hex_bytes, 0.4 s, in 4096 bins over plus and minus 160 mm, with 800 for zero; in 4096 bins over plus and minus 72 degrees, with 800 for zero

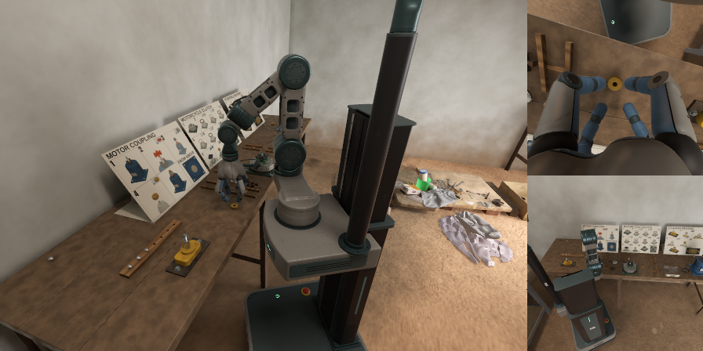R -124 548 831, 0 100 0, -75 0 -66, 48, tips 0 -33 157, 33 0 157, 0 34 158, -33 0 157. Base. Camera 617, 0 49 87, 100 1 0

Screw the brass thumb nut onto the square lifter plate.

7F87F49188008006E9B3E800800800800800800800800800800800800800800800
